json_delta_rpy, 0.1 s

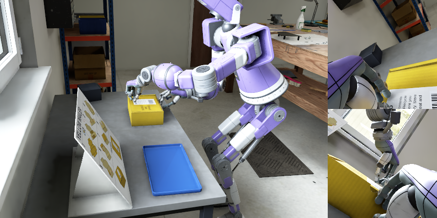R 433 5 49, 71 0 -70, 70 -1 71, 15, tips 15 31 124, 24 62 125, 6 61 124, -10 40 65. L 588 6 91, 12 -17 -98, -53 82 -21, 6, tips 12 -36 124, 24 -57 125, 6 -57 125, -10 -40 66. Base. Camera 728 1490 655, -18 -90 -39, -98 19 2

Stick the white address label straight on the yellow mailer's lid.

{"right": {"grip": 0.17}, "left": {"position": {"x": -8.2, "y": -0.5, "z": -1.0}, "rotation": {"roll": 0.0, "pitch": -0.1, "yaw": -0.9}, "grip": 0.04, "thumb": {"thumb_x": 1.3, "thumb_y": -1.0, "thumb_z": 0.2}}}
